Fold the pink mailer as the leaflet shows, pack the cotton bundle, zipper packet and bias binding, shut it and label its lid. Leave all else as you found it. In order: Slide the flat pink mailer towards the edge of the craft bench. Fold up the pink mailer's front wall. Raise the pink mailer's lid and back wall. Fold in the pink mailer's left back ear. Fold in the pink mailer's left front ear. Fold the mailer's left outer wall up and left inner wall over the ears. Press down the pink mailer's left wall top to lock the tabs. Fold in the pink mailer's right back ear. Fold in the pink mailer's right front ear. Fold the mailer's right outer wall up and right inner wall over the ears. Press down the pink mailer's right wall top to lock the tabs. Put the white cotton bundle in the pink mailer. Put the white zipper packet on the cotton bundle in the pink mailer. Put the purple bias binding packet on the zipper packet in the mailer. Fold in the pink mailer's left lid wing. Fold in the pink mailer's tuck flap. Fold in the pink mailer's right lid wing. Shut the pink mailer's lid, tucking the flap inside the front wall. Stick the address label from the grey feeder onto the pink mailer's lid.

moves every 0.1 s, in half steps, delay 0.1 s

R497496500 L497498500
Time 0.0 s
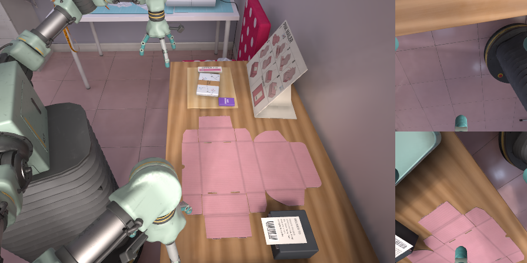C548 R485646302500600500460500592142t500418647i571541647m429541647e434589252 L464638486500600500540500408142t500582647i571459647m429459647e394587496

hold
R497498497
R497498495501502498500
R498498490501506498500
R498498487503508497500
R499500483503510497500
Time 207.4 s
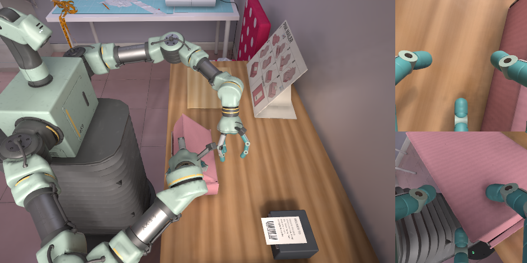C548 R493655365494564576518576438066t500460646i535519647m464521647e443637278 L533683389504587450434465434075t500546647i539477647m461477647e479619465

L497496503
Ri497503499
Rm506502499
hold
R502500501m506501499
Ri496503500
hold
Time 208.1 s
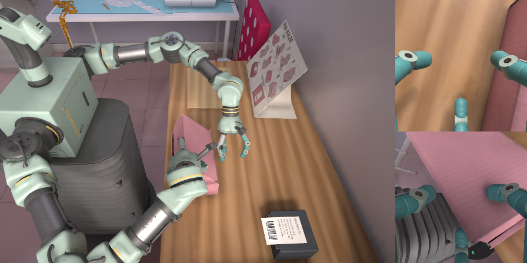C548 R493655365494564577518576438065t500460646i536520646m465521646e443637279 L533683389504587450434465434075t500546647i539477647m461477647e479619466

Rm506500499
L492500501
L483504501
R495508503501494493500i496504500m506499499 L476506501
R486526504502482479500 L474508499
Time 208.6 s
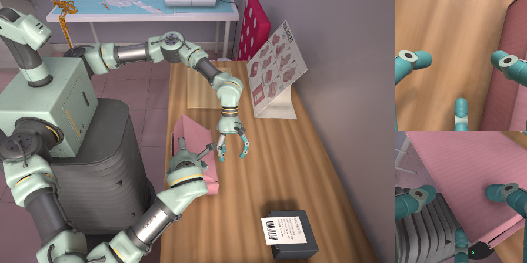C548 R493655365494564577518576438065t500460646i535519646m465521646e443637279 L532684389504587450434465433075t500546647i539477647m461477647e479619466

R478540505502472467500m506499500 L479506498498502499500
R476546506502468460500i496504501
R476544506502466460500
R478540508502464460500
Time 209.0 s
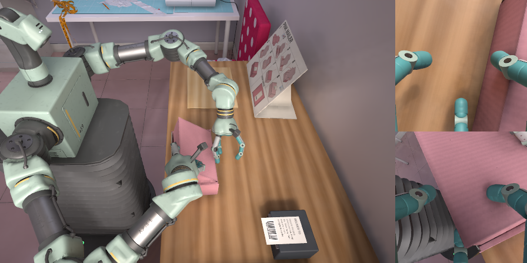C548 R490660365495564577536573442065t500460646i535520646m465520647e440640277 L529685389504586450434465434075t500546647i539477647m461477647e479618469

R478534508500468466500i494502500m507501499
R478526510495478475500i493500500
R484518513488494492500i492499499
R489508517480510512500i491497499m507501499 L497498503500500500500
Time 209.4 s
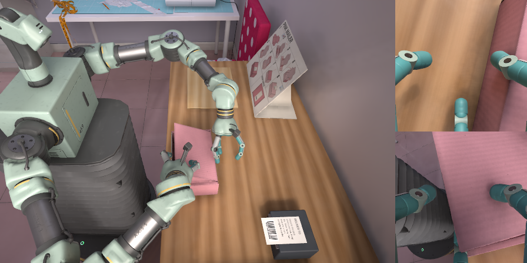C548 R486667366495565576566559453067t500460646i537524648m465520647e437643275 L528685388504586450433465434075t500546647i539477647m461477647e479618469

R493500518477524527500
R494496519482532534500i490496498m507500498
R494496516489538538500i490496498
R494496516493540539500
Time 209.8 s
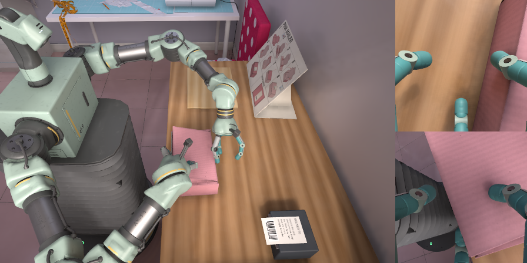C548 R485669368496573568552560439065t500460646i535522647m467521647e441640277 L528685389503586450434464434075t500546647i539477647m461477647e479619469

R494494513496540539500i495498499m501499500
R493496515497540537500m496499501
R493498515497540537500i499501500m494499501 L496496502
R496502515496540536500m495500501
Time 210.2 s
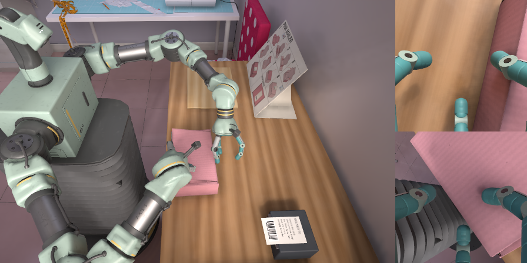C548 R484668370495574567520567428058t500460646i529517646m470520646e443640279 L529685389504586450434465434075t500546647i539477647m461477647e479618469

R497510513497540537500i501503501
R497520513497540537500i502503501
R495522512498532530500i503503501
Ri503504501
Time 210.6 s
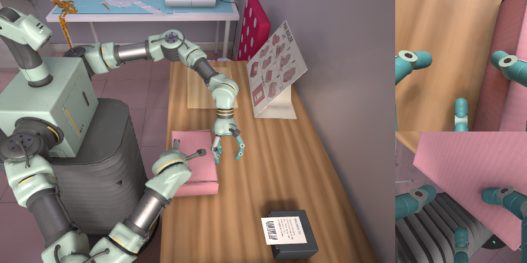C548 R484670373495574567485566426061t500460646i530518646m466520647e444641279 L528685389504586450434465434075t500546647i539477647m461477647e479618469

R499504504i504504501
R499500502500502500500i504504501
R499498502
Ri505504501
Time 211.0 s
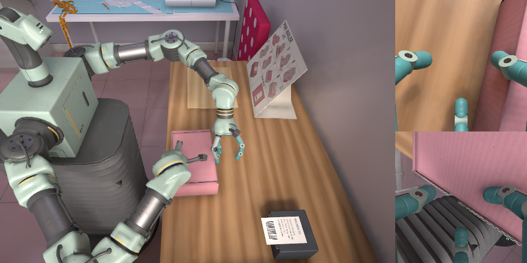C548 R484672373495574567474564427062t500460646i532519646m466520647e444642280 L528685389504586450434465434075t500546647i539477647m461477647e479618469

Ri505505501
R500488500t500508500i494497501m507496500 L502486504t500491500i493504500m507504500
R501466496t500512500i491495500m510494500 L510466506t500488500i490506500m510506500
R513448485497506500500t500512500m510494500 L512440513t500488500i490506500m510506500
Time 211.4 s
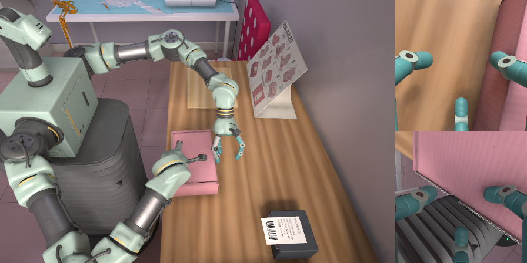C548 R484671373495574567474564428057t500463647i531519647m468519647e444641280 L529684389503586450434464434069t500542647i537479647m463479647e479618469

R530442468489520501500t500504499i494496498m506496498 L506420521t500487500i490506500m511506500
R551446449482534500500t500515495i481489492m519489492 L500404528t500487500i489506500m511506500
R567450433477546499500t500504499i495497498m506497498 L494398535t500488500i490506500m511506500
R578454427476552498500t500513495i485491493m515491493 L495394543t500494500i494503500m505503500
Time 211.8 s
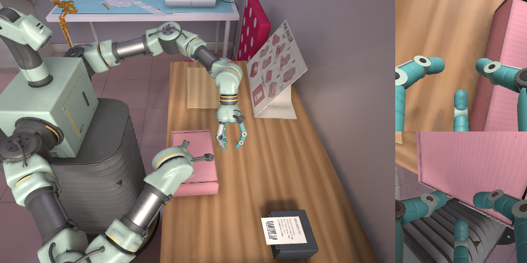C548 R491662366504579561463558427026t500477644i517510643m483510643e444635279 L530670393504586450434465434039t500526647i524486647m476486647e477612470

R581454422478556495500t500494503i509505504m492505504 L495394553t500497500i495503500m505503500
R583454423481558492500 L494412550t500496498i496502498m504503498
R581456422483558489500 L494450532t500491496i490506495m511506495
R582456425488558487500m495503502 L495482512t500499500i499501500m501501500
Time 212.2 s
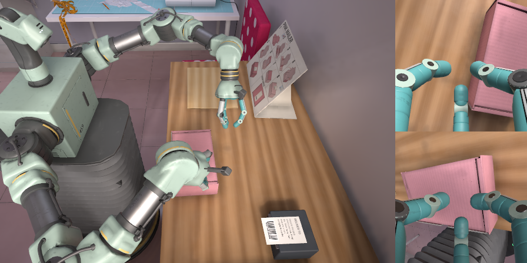C548 R507654351526585545440551438032t500475646i520512645m480512645e443627279 L530652401504586450433465434025t500519646i518490646m482490646e473602476

R583458423492558485500 Lt500502501
R583458423494558482500 Lt500505502
R580458424497556479500
R580456424499556476500
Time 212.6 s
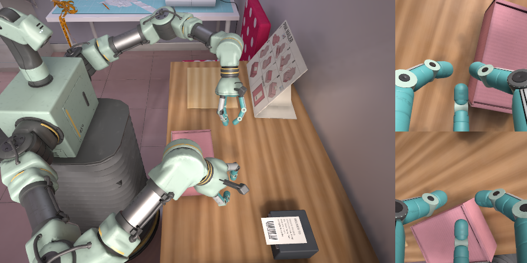C548 R523647336547584527426555461037t500473647i523513646m477513646e443622279 L530652401504586450434464434023t500520646i517490646m483490647e473601476

R580456424501556474500
R583458423503554471500
R583460423506552468500
R567466439508540472500
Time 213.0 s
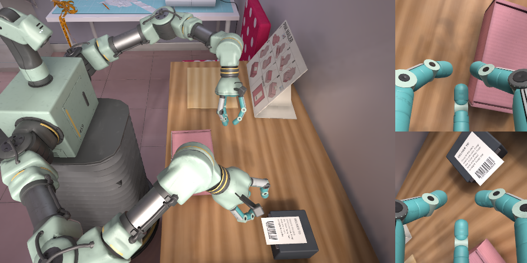C548 R539639320567574508427567488037t500473647i523513646m477513646e444620281 L530651401504586450434465434024t500520646i517490646m483490647e473601476

R536478467504522483500
R511490491501508493500
hold
hold
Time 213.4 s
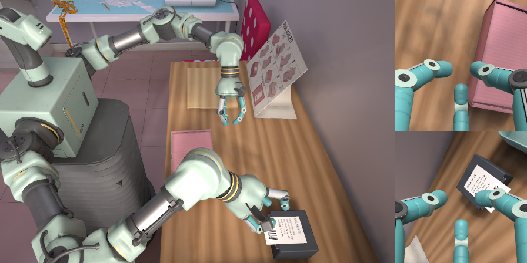C548 R547635314574567501433574500037t500473647i523513646m477513646e446621282 L530652401504586450434465434024t500520646i517490646m483490647e473601476

hold
hold
hold
R499496504
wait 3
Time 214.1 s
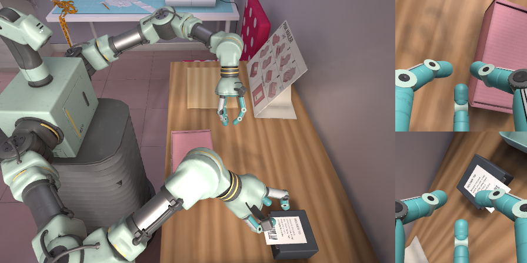C548 R547636314574567500433574500037t500473647i523513646m477513646e446621282 L530652401504586450434465434024t500520646i517490646m483490647e473601476

B499500501
B491496504
B477491510
B465485516
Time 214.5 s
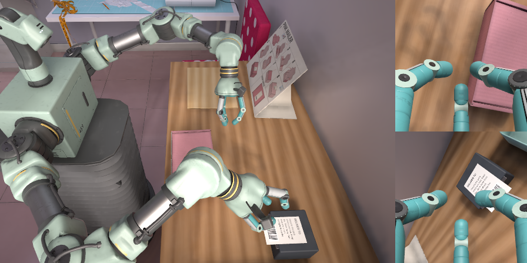C548 R547636315574567501433574499037t500473647i523513646m477513646e445621282 L529652402503586450434464434024t500520646i517490646m483490647e471601476

B460483518
B464485516
B476491510
hold
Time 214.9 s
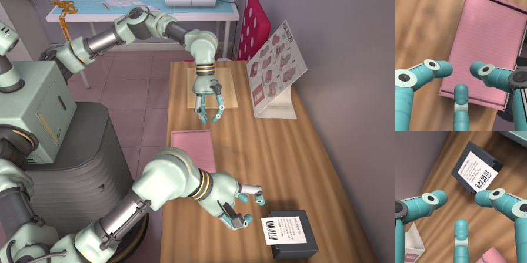C548 R532634315575566505434575496037t500473647i523513646m477513646e435621278 L510650402507586450437465431024t500520646i517490646m483490647e452600475

hold
hold
hold
hold
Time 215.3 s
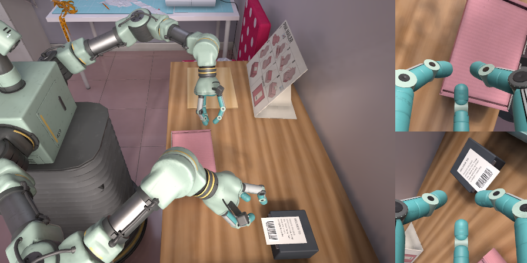C548 R535637317573568505432574495037t500473647i523513646m477513646e435622279 L513653403506586450438464430024t500520646i517490646m483490647e450601474

hold
hold
hold
hold
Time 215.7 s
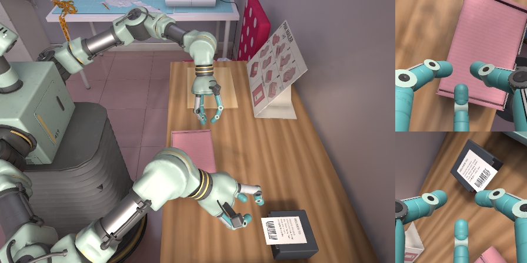C548 R533635316574567505433574496037t500473647i523513646m477513646e434621278 L511651402507586450437465430024t500520646i517490646m483490647e450601474

hold
hold
R509530502
R525566505
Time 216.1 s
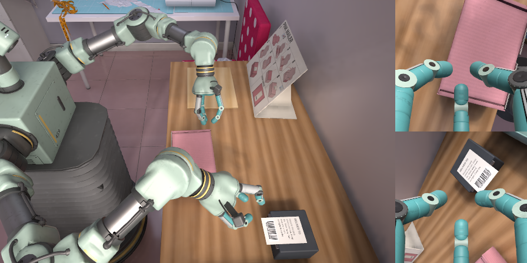C548 R533636317574567505433574496037t500473647i523513646m477513646e434621278 L511651403506586450437465430024t500520646i517490646m483490647e450601474

R536594507
R539594507 L499500502
R536592504
R530586505
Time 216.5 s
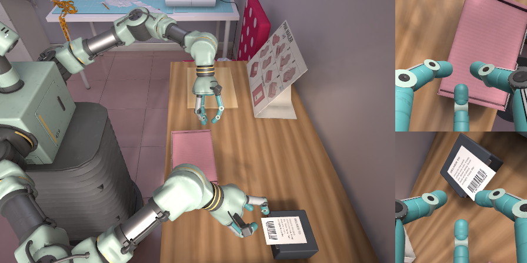C548 R540653317574567505433574496037t500473647i523513646m477513646e437629280 L511652403506586450438464430024t500520646i517490646m483490647e450601474

R520558504
hold
hold
hold
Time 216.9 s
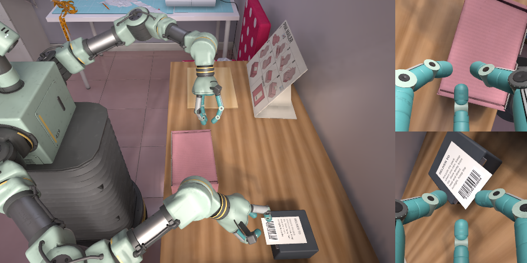C548 R544663318574567505433574496037t500473647i523513646m477513646e439636282 L511652403506586450437465430024t500520646i517490646m483490647e450601474

hold
hold
R497496500
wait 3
R508520499
R518542500500500497500
R521556500
